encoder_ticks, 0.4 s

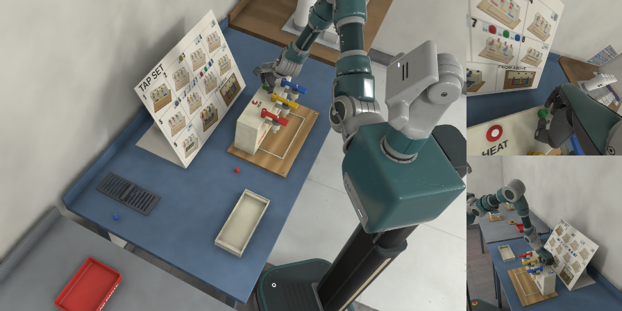R joints 17 124 -91 117 18 -32 150, 119 -625 967, 0 0 -100, 8 -100 0, 14, tips 17 27 107, 17 67 108, 6 44 71, -10 39 63, -21 38 56. Torso joints 799. Base. Camera 564 426 2042, -19 -57 -80, -97 23 7
2243,3463,1010,3379,2253,1689,3760,14,17,27,107,17,67,108,6,44,71,-10,39,63,-21,38,56,799,0,0,2048

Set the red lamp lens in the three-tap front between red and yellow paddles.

2239,3472,1014,3382,2258,1694,3756,15,17,26,107,17,67,107,6,44,74,-10,40,65,-21,39,58,799,0,0,2048
